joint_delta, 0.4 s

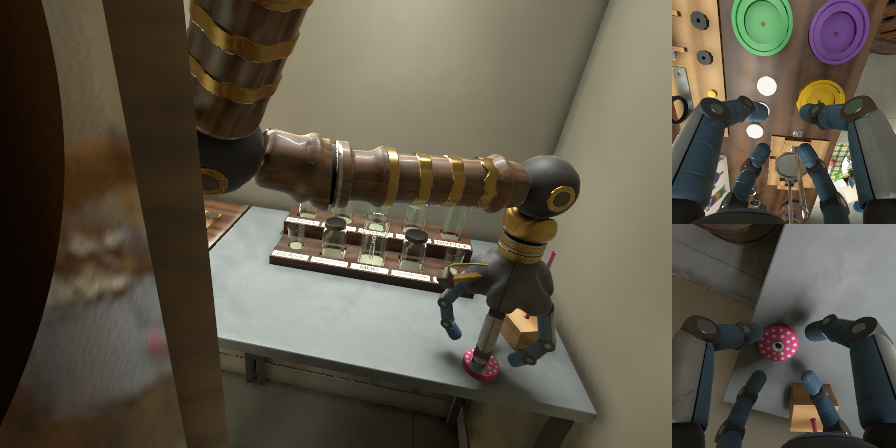R joints -53 41 126 116 -32 -89 -53, 371 -441 48, 1 0 -100, 89 -46 1, 76, tips 0 -48 179, 48 0 179, 0 48 179, -47 0 179. L joints 72 59 -104 108 56 -88 85, 574 355 167, 0 0 -100, -71 -71 0, 59, tips 0 39 179, 40 0 179, 0 -39 179, -39 0 179. Torso joints 511. Base. Camera -99 -190 493, 88 3 -47, 7 -99 7

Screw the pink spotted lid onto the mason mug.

R494494509497503501488500t500500500i500500500m500500500r500500500 Lt500500500i500500500m500500500r500500500 B500500500
